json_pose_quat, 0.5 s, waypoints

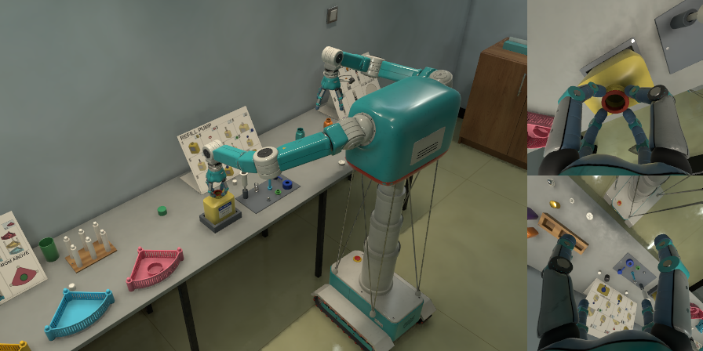R 349 64 421, 0 0 -100, 0 100 0, 126, tips 0 -73 123, 72 0 123, 0 72 123, -72 0 123. L 424 631 158, 0 1 -100, 35 -94 -1, 39, tips 0 27 122, 26 0 123, 0 -25 122, -26 0 122. Base. Camera -946 1393 1396, 65 -48 -60, -61 -79 -3
{"right": {"position": [0.349, 0.064, 0.421], "rotation": [0.001, 0.000, -1.000, 0.000], "gripper": 0.126, "thumb": [0.000, -0.073, 0.123], "index": [0.072, 0.000, 0.123], "middle": [0.000, 0.072, 0.123], "ring": [-0.072, 0.000, 0.123]}, "left": {"position": [0.424, 0.631, 0.158], "rotation": [0.004, -0.984, -0.178, -0.003], "gripper": 0.039, "thumb": [0.000, 0.027, 0.122], "index": [0.026, 0.000, 0.123], "middle": [0.000, -0.025, 0.122], "ring": [-0.026, 0.000, 0.122]}, "base": [0.000, 0.000, 0.000]}

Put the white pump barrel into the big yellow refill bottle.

{"right": {"position": [0.349, 0.063, 0.421]}, "left": {"gripper": 0.053, "thumb": [0.000, 0.034, 0.124], "index": [0.033, 0.000, 0.123], "middle": [0.000, -0.033, 0.123], "ring": [-0.033, 0.000, 0.123]}}
